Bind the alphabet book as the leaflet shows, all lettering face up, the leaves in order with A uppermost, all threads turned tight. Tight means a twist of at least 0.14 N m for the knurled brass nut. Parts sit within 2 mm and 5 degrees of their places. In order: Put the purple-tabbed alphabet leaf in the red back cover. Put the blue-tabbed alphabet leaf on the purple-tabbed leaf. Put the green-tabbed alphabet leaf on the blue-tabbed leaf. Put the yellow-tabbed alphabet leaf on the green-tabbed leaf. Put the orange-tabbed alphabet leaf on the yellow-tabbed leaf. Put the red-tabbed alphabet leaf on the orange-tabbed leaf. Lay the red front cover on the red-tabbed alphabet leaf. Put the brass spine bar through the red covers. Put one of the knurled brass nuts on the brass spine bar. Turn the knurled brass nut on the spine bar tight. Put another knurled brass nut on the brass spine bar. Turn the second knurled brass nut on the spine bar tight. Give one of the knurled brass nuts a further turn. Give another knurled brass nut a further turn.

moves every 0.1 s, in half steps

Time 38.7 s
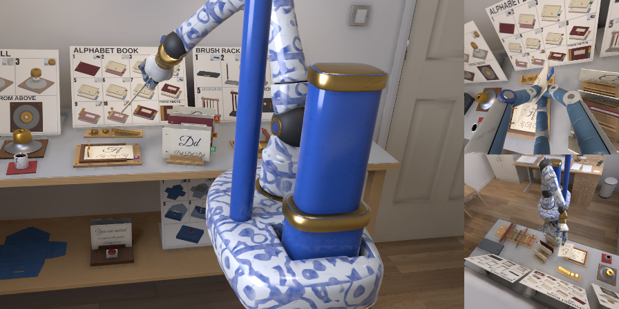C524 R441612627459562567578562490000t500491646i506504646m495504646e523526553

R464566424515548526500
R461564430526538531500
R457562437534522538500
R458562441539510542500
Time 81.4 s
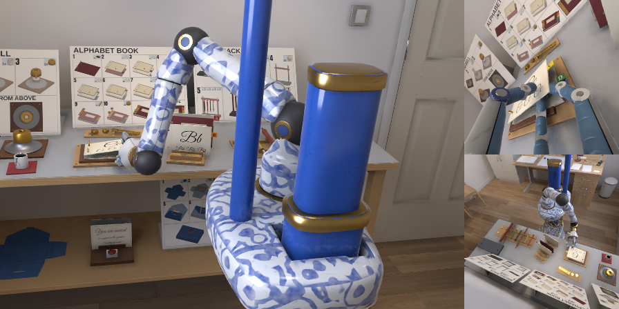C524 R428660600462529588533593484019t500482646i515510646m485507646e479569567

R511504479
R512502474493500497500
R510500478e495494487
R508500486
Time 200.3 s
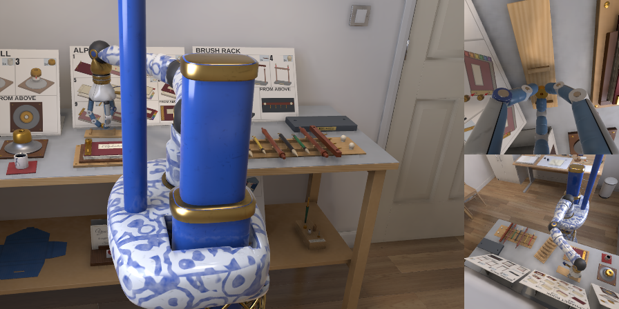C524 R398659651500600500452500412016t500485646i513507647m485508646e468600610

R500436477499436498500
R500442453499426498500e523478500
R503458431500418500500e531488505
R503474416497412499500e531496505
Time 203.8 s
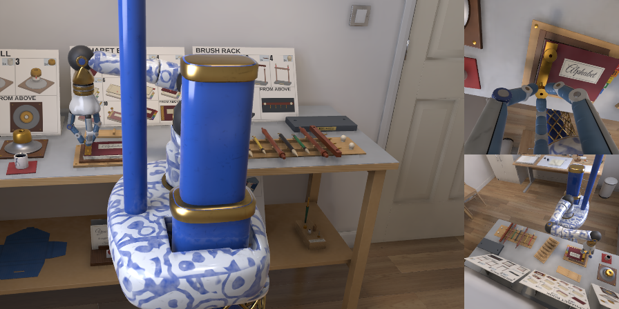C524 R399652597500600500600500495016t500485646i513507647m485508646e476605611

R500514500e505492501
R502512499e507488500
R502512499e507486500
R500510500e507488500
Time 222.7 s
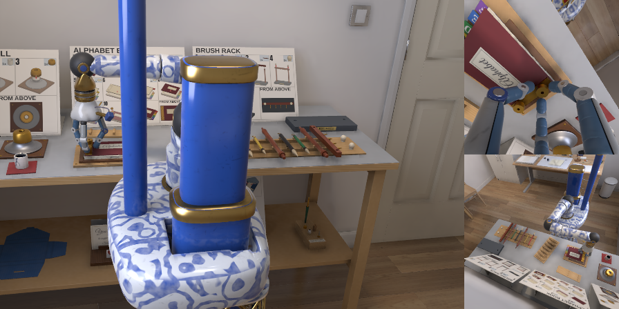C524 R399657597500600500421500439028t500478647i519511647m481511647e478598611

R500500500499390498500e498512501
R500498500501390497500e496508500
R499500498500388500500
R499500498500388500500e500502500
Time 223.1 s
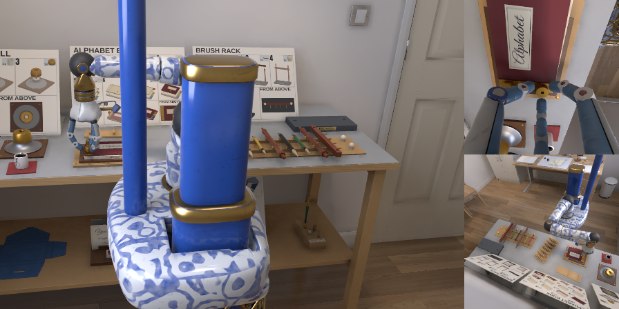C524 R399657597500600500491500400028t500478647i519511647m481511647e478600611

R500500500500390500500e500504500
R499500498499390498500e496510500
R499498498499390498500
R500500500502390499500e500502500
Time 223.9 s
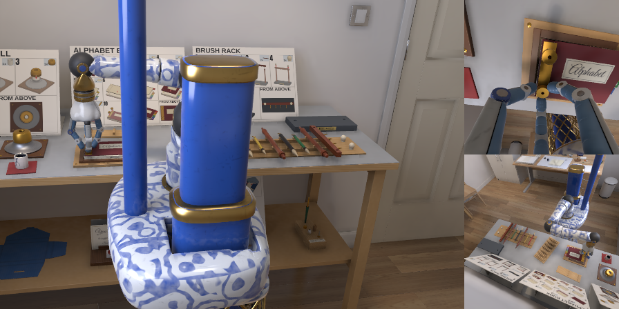C524 R399657596500600500600500492021t500483647i517510647m484508647e478602611

Rt500505500i500499500m501500500
Rt500505500
Rt500503499i495497498m506498498
Rt500507496i488493495m513494494
Rt500511493i482490491m519490490
Rt500513493i482490490m519490489
Rm519492489
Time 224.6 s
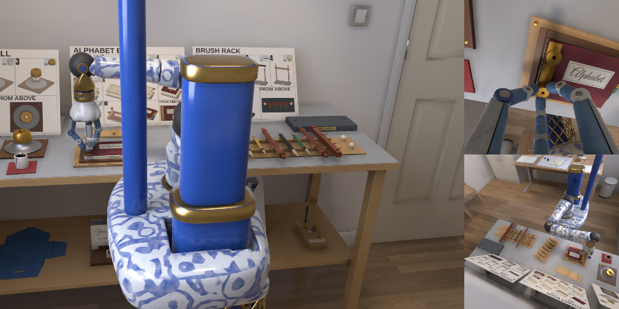C524 R399657596500600500600500495016t500486646i515509647m486506647e478602611

R501500502500524500500t500512494
R501500502500568500500i482491490m518493490e500498500
R499498503500598500500i482492490
R499498503501608502500e500498500
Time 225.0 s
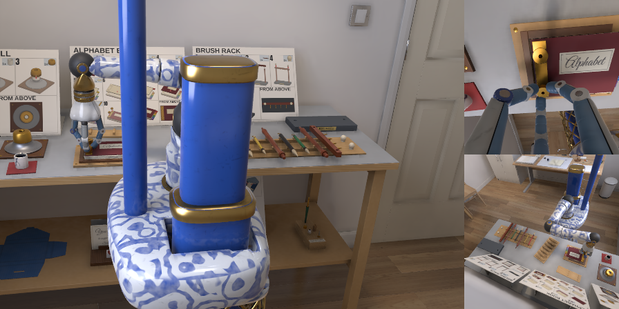C524 R399657597500600500593500464016t500486646i516508647m486506647e478601611

R501500502501610502500
R503500501501612502500e500496500
R503500501500612500500
R503500501500610500500e500498500
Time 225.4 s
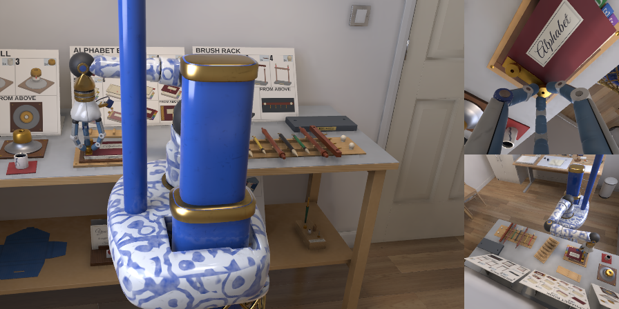C524 R399657597500600500537500407016t500486646i516508647m486507647e478600611

R503500501500610500500
R503500501501610502500e504494500
R502498499501610502500e504494500
R502498499501612502500i481493490e500500500
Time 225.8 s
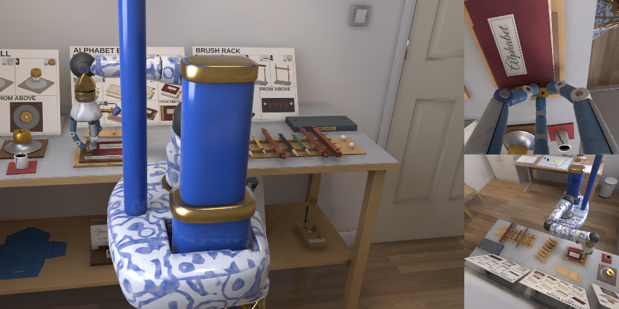C524 R399657597500600500449500414016t500486646i516508647m486506647e479599611

R502500499500612500500
R502500499498610501500e504492500
R502500499501610502500e504494500
R499500498501610502500
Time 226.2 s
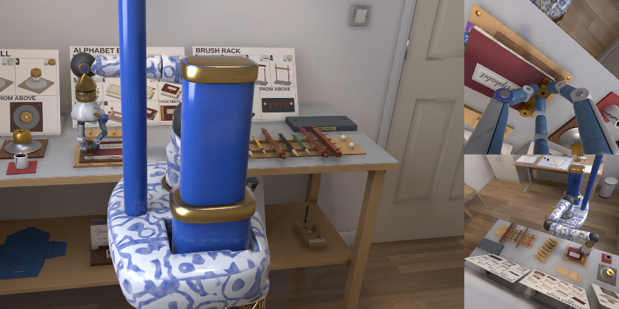C524 R400657597500600500402500478015t500486646i516509647m486506647e479598611

R499500498501610502500e500492500
R501500497501610502500
R502500499500612500500e497494499
R500500500500612500500
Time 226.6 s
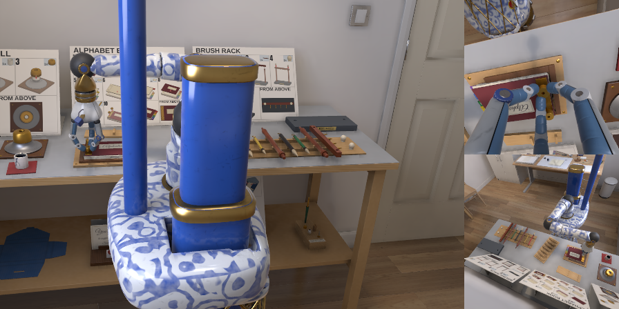C524 R400657597500600500418500557015t500486646i516509647m486507647e479596611

R499500498499610503500e502492499
R499500498501610502500e502492499
R500500500501610502500e499490498
R500500500501610502500e499490498
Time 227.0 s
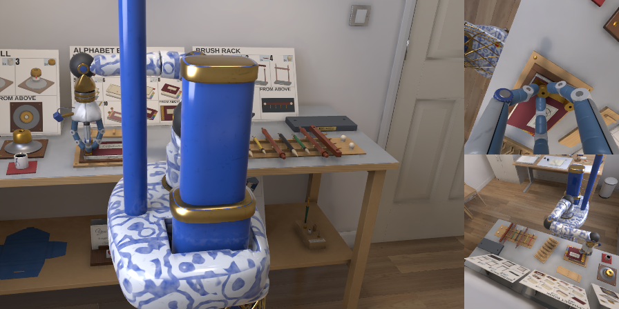C524 R399657596500600500485500599015t500486646i515509647m486506647e479594611

R500500500501612502500t500511494i481493490m519494490
R498500501500612500500e499486498
R498500501500610500500e497494499
R499500503501610502500
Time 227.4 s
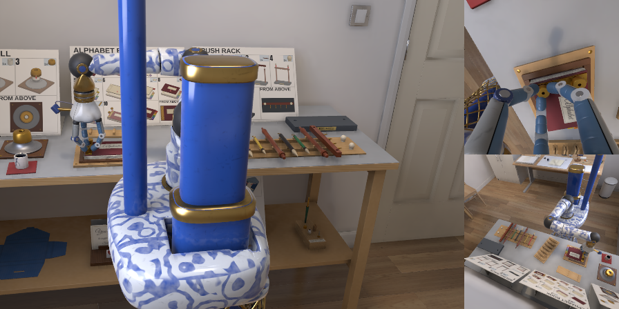C524 R399657596500600500562500579016t500487646i516509647m486507647e478591610

R501500502501586502500t500505498i490496496m510496496e503486498
R500500500501542502500t500501500i499500500m501500500
R500498500500512500500t500499500i501501500m499501500
Rt500499500i501501500m499501500
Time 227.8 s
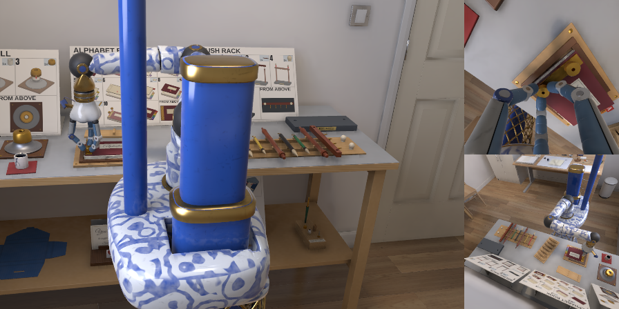C524 R399657596500600500587500548018t500485647i517510647m485508647e478589610

R502498499500474500500t500498499i501501499m498501499e501508502
R503498501500430500500t500498499i502502499m498501499
R503498501499400498500t500494500i504503500m496503500e504512502
R502500499499390498500i503502500e499520503
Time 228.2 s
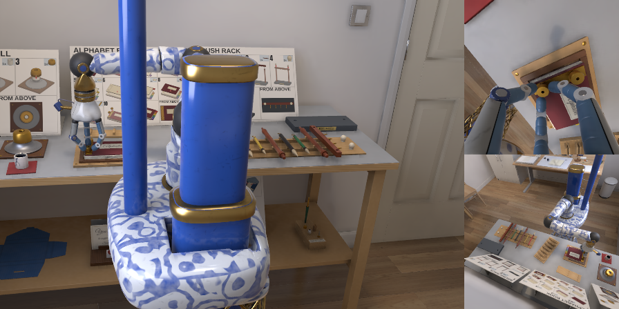C524 R399656596500600500559500581024t500482646i519511646m483509646e479591610

R502500499499390498500i501500500
R503500501500390500500i499499500m499501500e501514502
R501500502500390500500t500499500
R501500502499390498500e501512502
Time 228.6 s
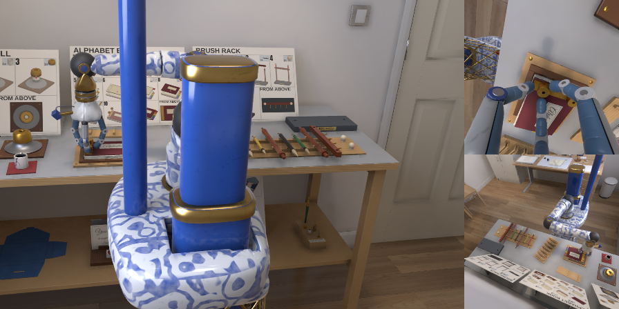C524 R399657597500600500482500598029t500478646i520511647m481511647e479594611

R501498502499390498500e498512501
R500500500499390498500e498512501
R500500500499390498500e498512501
R501500502500390500500
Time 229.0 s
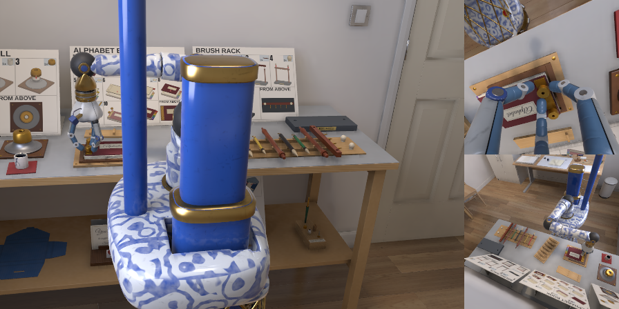C524 R400657597500600499416500554029t500478646i520511647m481511647e479596611

R501500502500388500500e498512501
R501498502501388497500
R498500501501390497500e496508500
R498500501500390500500e500512500
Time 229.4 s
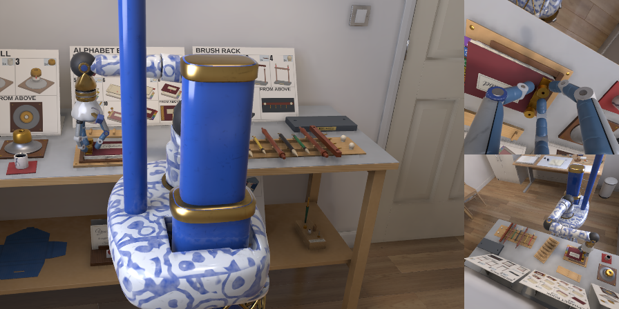C524 R400656597500600500401500485029t500478646i520511647m481511647e479598611

R498500501499390498500e496510500
R498498501501390497500e496506500
R498500501500390500500
R500500500500390500500e500508500
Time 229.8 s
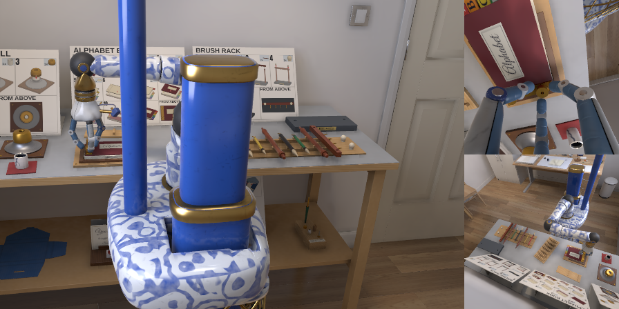C524 R399657597500600500452500412029t500478646i520511647m481511647e479600611

R500498500499390498500
R499500498499388498500e493508500
R499500498500390500500
R499500498500390500500e500506500
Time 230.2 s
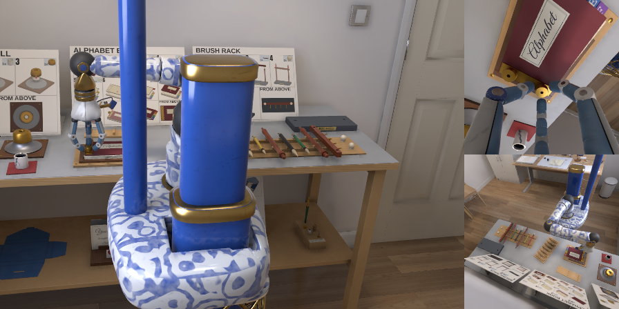C524 R399656597500600499531499405029t500478646i520511647m481511647e478601611

R499500498502390499500e497508499
R499500498502390499500e496508500
R501498497499390498500t500504500i496498500m505497500e500504500
R502500499499390498500e503504501
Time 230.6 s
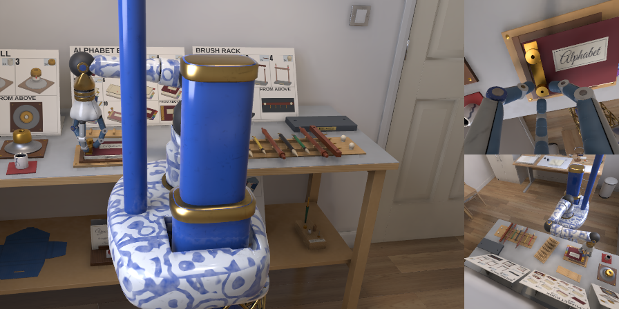C524 R399656597500600500591500458028t500478646i519511647m481511647e478602611

R500500500500414500500t500504500i495498500m505497500
R500498500500456500500t500504501i495497500m505497500
Rt500504501i498498500m501500500
Rt500501500i499499499m502499499
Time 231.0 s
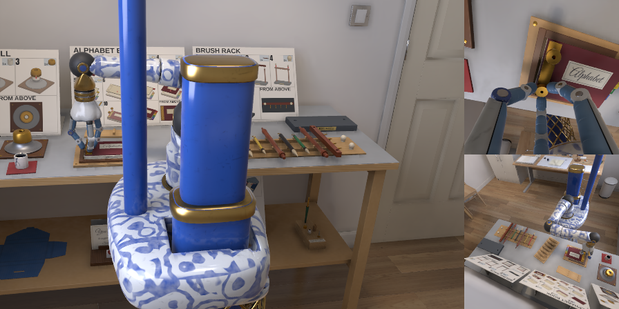C524 R399656597500600500600500497019t500483647i516509647m485508648e478602611

Rt500504497i492495496m508496496
Rt500509494i486492492m515492492
Rt500513493i482490490m518490490
R500500500500522500500t500515492i479488487m521488487e503504501
R500500500501558502500t500513494i481489489m519490489
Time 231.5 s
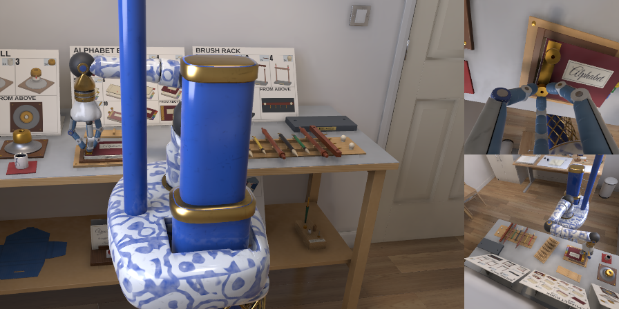C524 R399657597500600500600500494016t500484646i515509646m487507647e478602611

R498500501501584502500e500500500
R498500501500592500500t500514493i480487487m520490488
R498500501500594500500t500516492i477486485m522489486e503500501
R501500502501594502500t500518490i475484483m524487483
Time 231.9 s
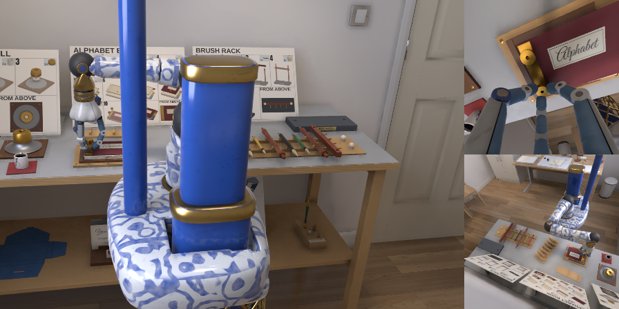C524 R399657597500600500573500432016t500484646i515509646m488507646e478602611

R501502502501592502500t500519489i474484481m525487482e500498500
R501502502500592500500
R501502502500594500500t500519490e500500500
R503502501500594500500
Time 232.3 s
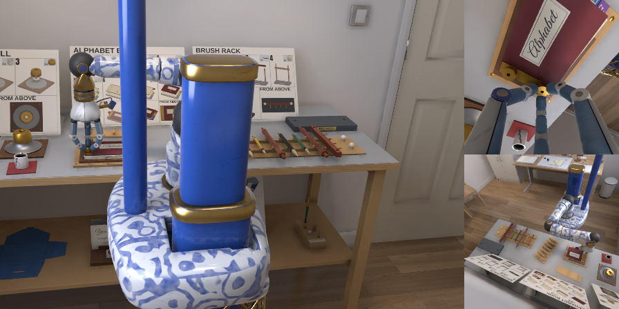C524 R399657597500600500513500401015t500485645i514509646m488506646e478601611

R503502501500588500500e500500500
R503502501500580500500
R502502499501574502500e500500500
R502502499501572502500
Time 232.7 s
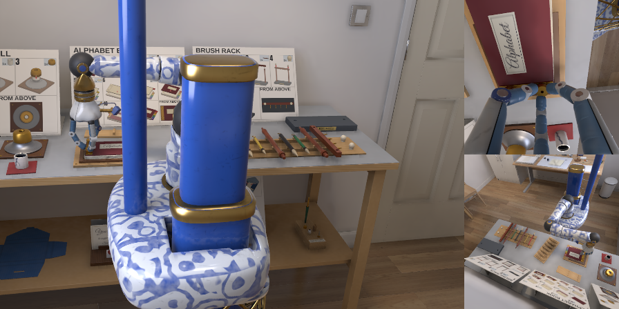C524 R399657597500600500454500411015t500484645i514509646m488506646e478600611

R502502499498572501500
R502502499498572501500e504498500
R502502499500572500500i475483482m525489483
R502502499500572500500e500498500
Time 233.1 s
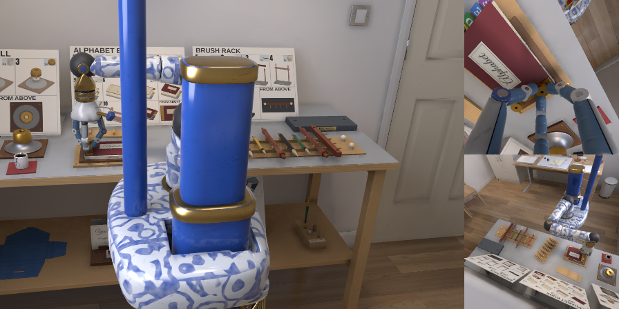C524 R399657597500600500415500447015t500484646i514509646m488506646e478599611

R502502499501572502500
R502502499501572502500e503502501
R501502497500572500500
R501502497498572501500e500500500
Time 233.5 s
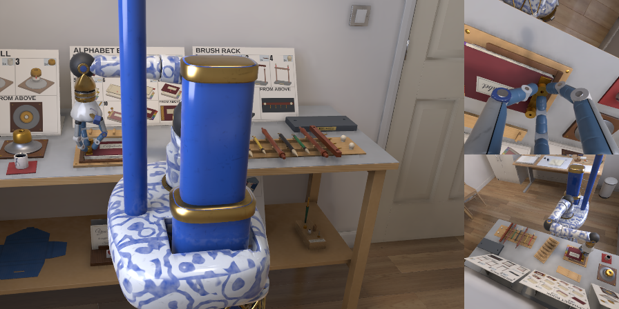C524 R399657597500600500400500498015t500484646i515509646m488506646e478598611

R501502497499572503500
R499502498501570502500e500500500
R499502498500570500500
R499502498500572500500
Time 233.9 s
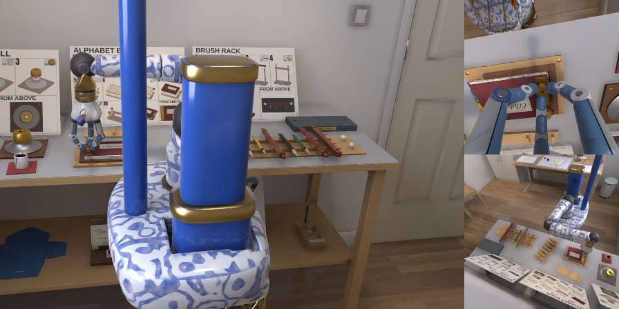C524 R399657597500600500410500543015t500484646i515508646m488506646e479597611

R499502498501572502500e497496499
R499502498501572502500
R499502498499572503500e497498499
R499502498500572500500
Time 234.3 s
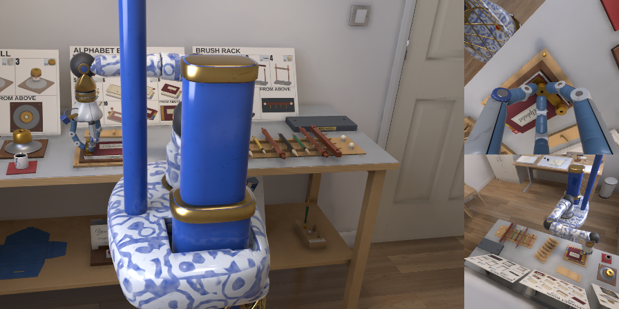C524 R400657597500600500445500583015t500484646i515508646m488506646e479596611

R499502498500572500500e497498499
R497502499501572502500i474485482m523488484
R497502499501572502500
R497502499501572502500t501520489i471489482m521484484e500496500
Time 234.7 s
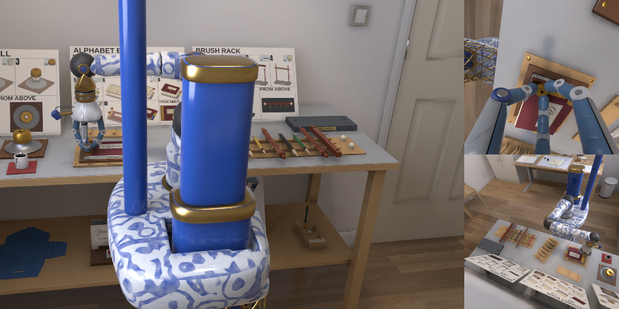C524 R399657597500600500502500600015t500484646i517504646m491510645e479594611

R499502498501572502500
R500502500500572500500t501519489i470492482m519481484
R500502500500572500500e502494499
R498502501501572502500t501519489i469493482m518480485
